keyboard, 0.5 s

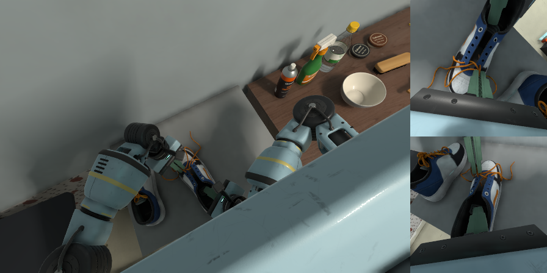R -63 659 45, -60 72 36, 52 0 85, 0. L -162 659 123, 28 93 -25, -59 -4 -81, 3. Base. Camera 744, -11 94 33, 99 11 0

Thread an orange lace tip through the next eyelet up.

R> d3 r8 s3 e1 L> d3 r2 s3 k1 q7 j1 z3
